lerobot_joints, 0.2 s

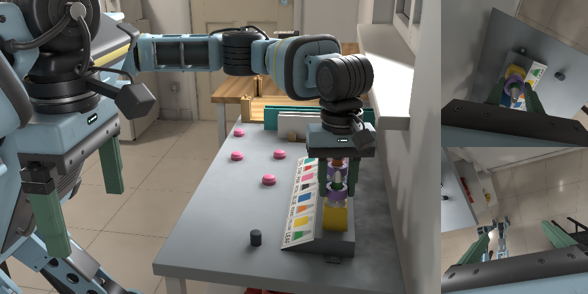R joints 134 72 -71 131 116 -110 65, 340 -314 270, 0 0 -100, 0 -100 0, 110. L joints 119 10 -88 63 89 -91 -28, 611 50 112, 0 -1 -100, -99 -15 0, 39. Torso joints 366. Base. Camera 581 -666 515, -23 88 -41, 97 23 -5
{"right_j1.pos": 134.4, "right_j2.pos": 71.8, "right_j3.pos": -71.4, "right_j4.pos": 131.2, "right_j5.pos": 115.9, "right_j6.pos": -110.4, "right_j7.pos": 65.0, "right_grip.pos": 100, "left_j1.pos": 119.1, "left_j2.pos": 10.0, "left_j3.pos": -87.8, "left_j4.pos": 63.4, "left_j5.pos": 88.7, "left_j6.pos": -91.2, "left_j7.pos": -27.9, "left_grip.pos": 36, "t1.pos": 366.3, "forward.pos": 0.0, "left.pos": 0.0, "turn_left.pos": 0.0}

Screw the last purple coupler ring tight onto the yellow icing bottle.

{"right_j1.pos": 134.0, "right_j2.pos": 71.9, "right_j3.pos": -71.6, "right_j4.pos": 131.4, "right_j5.pos": 115.6, "right_j6.pos": -110.1, "right_j7.pos": 64.9, "right_grip.pos": 100, "left_j1.pos": 118.9, "left_j2.pos": 10.1, "left_j3.pos": -88.2, "left_j4.pos": 63.4, "left_j5.pos": 89.1, "left_j6.pos": -90.5, "left_j7.pos": -55.6, "left_grip.pos": 30, "t1.pos": 368.8, "forward.pos": 0.0, "left.pos": 0.0, "turn_left.pos": 0.0}
